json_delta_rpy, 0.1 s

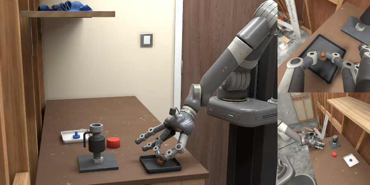R 566 136 44, 71 10 -70, 21 -98 7, 9, tips 0 -20 176, 30 107 170, 0 12 176, -30 111 168. Base. Camera 1327 1165 547, -53 -82 -21, -84 54 0

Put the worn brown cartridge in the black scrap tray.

{"arm": {"position": {"x": 0.0, "y": -0.5, "z": -0.7}, "grip": 0.03, "thumb": {"thumb_x": 0.0, "thumb_y": -1.4, "thumb_z": 0.6}, "middle": {"middle_x": 0.0, "middle_y": 2.0, "middle_z": 1.0}, "ring": {"ring_x": 0.0, "ring_y": -2.2, "ring_z": 1.5}}}
